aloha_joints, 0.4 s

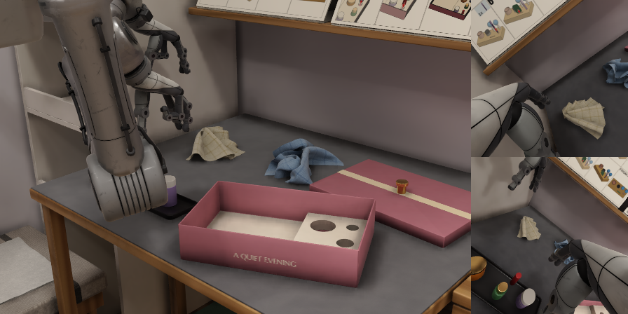R joints 8 6 -59 116 -23 -95 56, 429 16 169, 0 0 -100, 100 1 0, 104, tips 9 -10 133, 26 112 135, 6 113 135, -11 43 72. L joints 37 51 -58 112 23 -70 69, 636 227 219, 0 0 -100, -100 0 0, 104, tips 9 10 133, 26 -112 135, 6 -113 135, -11 -44 71. Torso joints 924. Base. Camera -357 -931 595, 68 64 -37, 68 -74 -3
[0.648, 0.888, -1.010, 1.949, 0.408, -1.226, 1.206, 1.00, 0.009, 0.010, 0.133, 0.026, -0.112, 0.135, 0.006, -0.113, 0.135, -0.011, -0.044, 0.071, 0.133, 0.102, -1.032, 2.025, -0.403, -1.662, 0.979, 1.00, 0.009, -0.010, 0.133, 0.026, 0.112, 0.135, 0.006, 0.113, 0.135, -0.011, 0.043, 0.072, 0.924, 0.000, 0.000, 0.000]

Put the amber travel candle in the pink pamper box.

[0.649, 0.887, -1.011, 1.949, 0.408, -1.227, 1.206, 1.00, 0.009, 0.010, 0.133, 0.026, -0.112, 0.135, 0.006, -0.113, 0.135, -0.011, -0.043, 0.072, 0.145, 0.015, -1.078, 1.868, -0.445, -1.609, 1.038, 0.74, 0.012, 0.007, 0.134, 0.026, 0.096, 0.135, 0.006, 0.097, 0.135, -0.011, 0.043, 0.072, 0.924, 0.000, 0.000, 0.000]
